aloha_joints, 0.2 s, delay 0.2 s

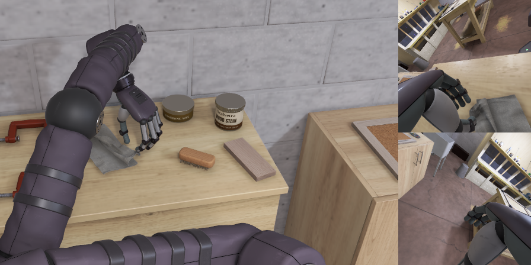R joints -86 41 -55 92 -7 44 42, 557 95 1063, 0 0 -100, 100 0 0, 114, tips 15 -24 137, 21 109 141, 4 109 141, -13 110 136, -28 111 118. L joints 60 26 -27 55 38 96 -116, 201 752 950, -8 5 -100, -84 54 9, 27, tips 15 -21 140, 21 -63 140, 4 -63 141, -13 -63 136, -27 -66 121. Torso joints 428. Camera 338 -277 1725, 2 81 -58, 100 0 4
[1.041, 0.451, -0.478, 0.958, 0.660, 1.671, -2.022, 0.24, 0.015, -0.021, 0.140, 0.021, -0.063, 0.140, 0.004, -0.063, 0.141, -0.013, -0.063, 0.136, -0.027, -0.066, 0.121, -1.495, 0.721, -0.962, 1.614, -0.130, 0.761, 0.727, 1.00, 0.015, -0.024, 0.137, 0.021, 0.109, 0.141, 0.004, 0.109, 0.141, -0.013, 0.110, 0.136, -0.028, 0.111, 0.118, 0.428]

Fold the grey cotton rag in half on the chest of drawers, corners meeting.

[1.040, 0.457, -0.479, 0.962, 0.658, 1.662, -2.026, 0.24, 0.014, -0.021, 0.139, 0.021, -0.063, 0.141, 0.003, -0.063, 0.140, -0.013, -0.064, 0.136, -0.027, -0.066, 0.121, -1.495, 0.721, -0.961, 1.613, -0.130, 0.761, 0.727, 1.00, 0.015, -0.024, 0.137, 0.021, 0.109, 0.141, 0.004, 0.109, 0.141, -0.013, 0.110, 0.136, -0.028, 0.111, 0.118, 0.428]
